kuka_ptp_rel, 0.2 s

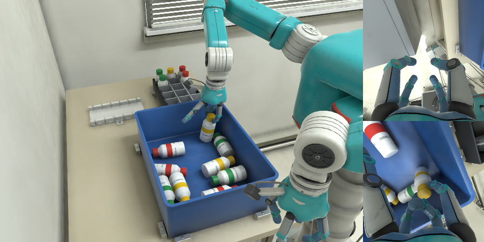R joints 99 88 -100 133 -86 76 64, 339 -340 117, 0 -10 -99, -100 3 0, 72, tips 0 -103 102, 19 0 127, 0 -17 79, -18 0 127. L joints 115 45 -101 89 -61 77 -15, 482 123 201, -1 1 -100, 27 -96 -1, 43, tips 0 28 123, 28 0 123, 0 -28 123, -28 0 123. Torso joints 390. Base. Camera 818 296 693, -40 -69 -60, -86 50 -1

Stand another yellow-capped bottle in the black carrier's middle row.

R: PTP_REL {A1 0.07, A2 -0.10, A3 0.10, A4 0.05, A5 0.11, A6 0.08, A7 0.15}
L: GRIP(42.3)
